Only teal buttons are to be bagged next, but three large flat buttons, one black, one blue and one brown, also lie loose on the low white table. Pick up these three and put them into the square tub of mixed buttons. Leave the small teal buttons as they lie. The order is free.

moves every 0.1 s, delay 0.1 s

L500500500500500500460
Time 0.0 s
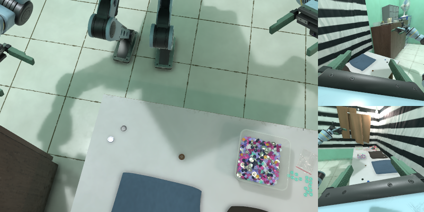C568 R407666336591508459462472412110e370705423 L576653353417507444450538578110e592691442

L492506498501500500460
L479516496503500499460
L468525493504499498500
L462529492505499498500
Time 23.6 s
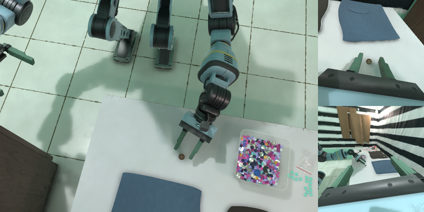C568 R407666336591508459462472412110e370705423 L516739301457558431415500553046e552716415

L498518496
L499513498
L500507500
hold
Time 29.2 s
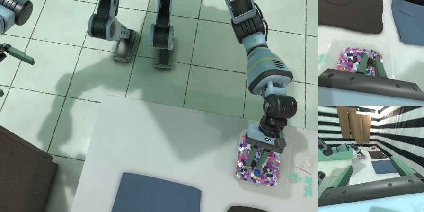C568 R407666336591508459462472412110e370705423 L572736290478569431405500531020e571706404

hold
hold
hold
hold
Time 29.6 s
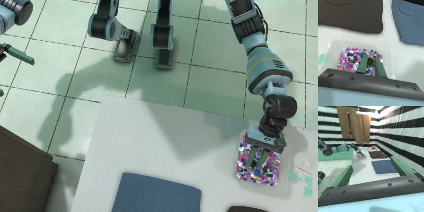C568 R407666336591508459462472412110e370705423 L572736290478569431405500531020e571706404

L500500500500500500536
hold
hold
hold
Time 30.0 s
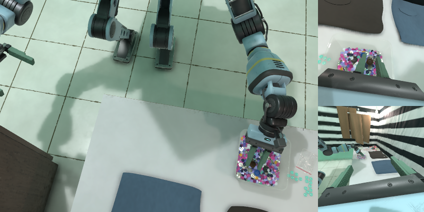C568 R407666336591508459462472412110e370705423 L572736290478569431405500531034e571706404

hold
hold
L500493500e498500499
L500478500e502498498
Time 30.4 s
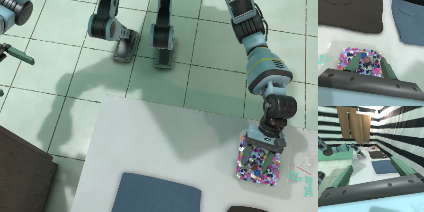C568 R407666336591508459462472412110e370705423 L572736290478569431405500531056e571706404

L501464503499500500500e507496500
L503457508497500501500e510496505
L504457512495500502500e510498511
L505462515494500502500e508499515
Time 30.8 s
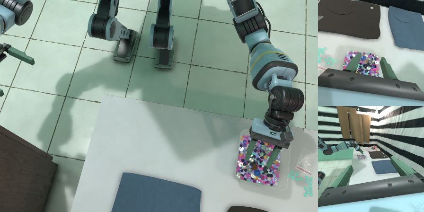C568 R407666336591508459462472412110e370705423 L573723292478568430405500531056e574705405

L506469517494500502500e506500516
L505476516495500502500
L503485511
L502493505
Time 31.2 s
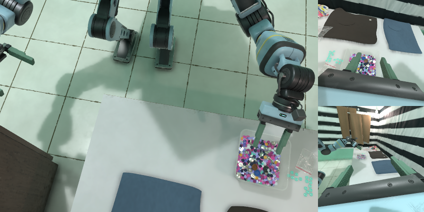C568 R407666336591508459462472412110e370705423 L575709299476561424405500531056e576705411

L501499501
hold
hold
hold
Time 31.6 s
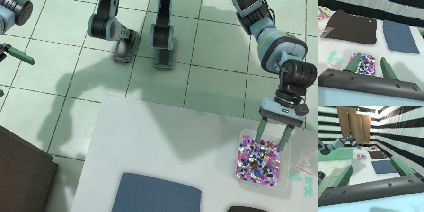C568 R407666336591508459462472412110e370705423 L576707300476560424405500531056e577705412

hold
hold
hold
hold
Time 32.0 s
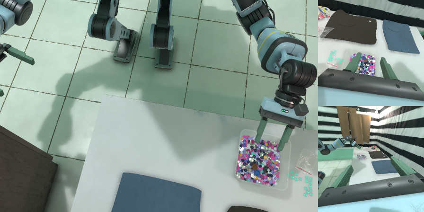C568 R407666336591508459462472412110e370705423 L576707300476560424405500531056e577705412

hold
hold
hold
hold
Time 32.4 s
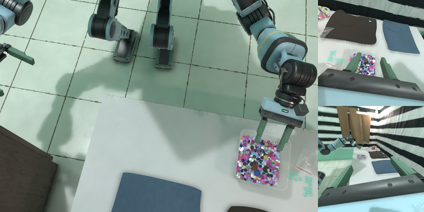C568 R407666336591508459462472412110e370705423 L576707300476560424405500531056e577705412

hold
hold
hold
hold
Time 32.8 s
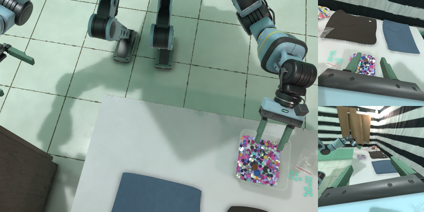C568 R407666336591508459462472412110e370705423 L576707300476560424405500531056e577705412

hold
hold
hold
hold
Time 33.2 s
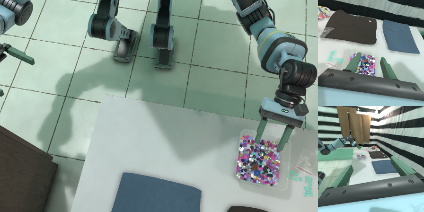C568 R407666336591508459462472412110e370705423 L576707300476560424405500531056e577705412

hold
hold
hold
hold
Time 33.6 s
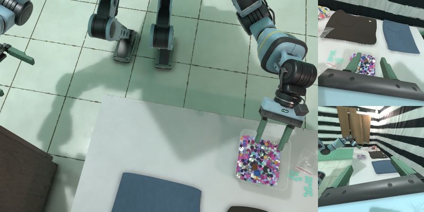C568 R407666336591508459462472412110e370705423 L576707300476560424405500531056e577705412

hold
hold
hold
hold
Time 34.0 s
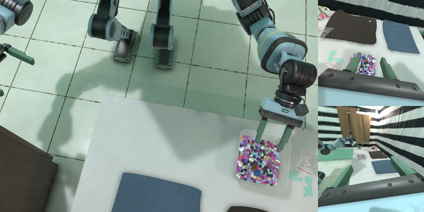C568 R407666336591508459462472412110e370705423 L576707300476560424405500531056e577705412

hold
hold
hold
hold
